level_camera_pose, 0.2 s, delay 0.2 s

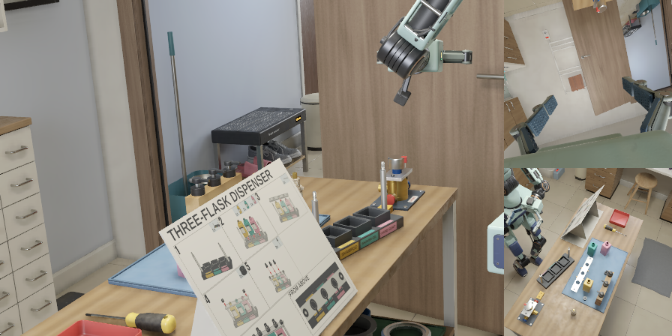R 346 281 1731, 35 19 92, -93 -1 36, 138. Base. Camera 694, -2 27 96, 100 8 0
R587570683535519592407499536138 B500500500

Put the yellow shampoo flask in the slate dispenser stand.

B542478574
